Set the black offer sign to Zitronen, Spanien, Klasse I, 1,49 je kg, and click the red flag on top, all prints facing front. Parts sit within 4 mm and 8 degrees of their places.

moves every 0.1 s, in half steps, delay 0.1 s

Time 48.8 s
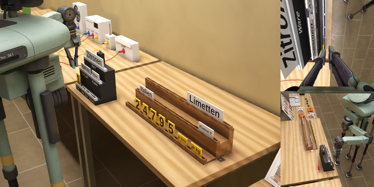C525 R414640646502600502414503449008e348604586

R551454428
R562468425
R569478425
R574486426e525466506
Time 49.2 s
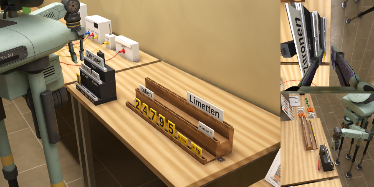C525 R426628628501600501414502449024e351595584

R575492431
R578498429
R580504430e547500539
R581508432500500500500e553504545
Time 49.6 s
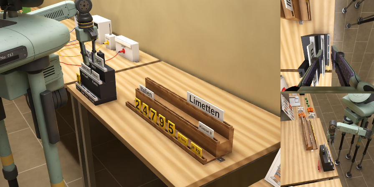C525 R440627614501600501414501449024e357589586

R580512436e557486532
R580516434498500499500e562482529
R580518434e573502543
R579520438e578510545
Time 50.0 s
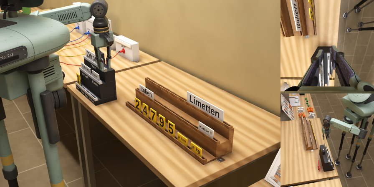C525 R458629599500600501414501449024e370587594

R581524439e588520547
R581528439e591512538
R581534439e597516533
R578538442500500500500e598522529
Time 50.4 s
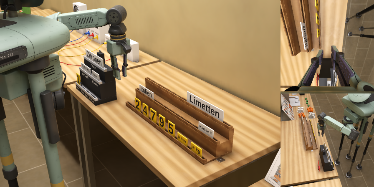C525 R476634585500600501414501449024e389590604

R572542447e592516519
R564544454
R553544462e568524510
R537544474e552544516
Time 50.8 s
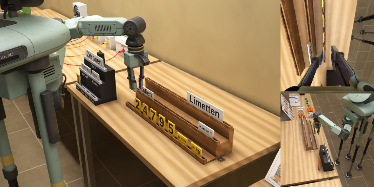C525 R492644573499600501414500449024e410592608

R526542483e534538512
R513530491
R506520495
hold
